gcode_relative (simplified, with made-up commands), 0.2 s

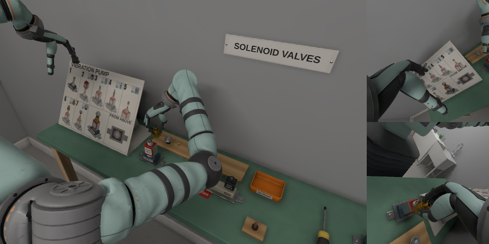R 485 -79 139, 0 0 -100, -53 85 0, 16, tips 13 25 104, 20 54 105, 4 54 105. L 360 154 370, 0 0 -100, -98 -19 0, 81, tips 13 10 103, 18 -89 104, 3 -90 105. Base. Camera -1 -476 617, 70 41 -58, 52 -86 1

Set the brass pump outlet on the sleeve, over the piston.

T1 G91 G1 X-10.3 Y13.3 Z5.5 A-0.1 B-0.1 C7.5 S1.5
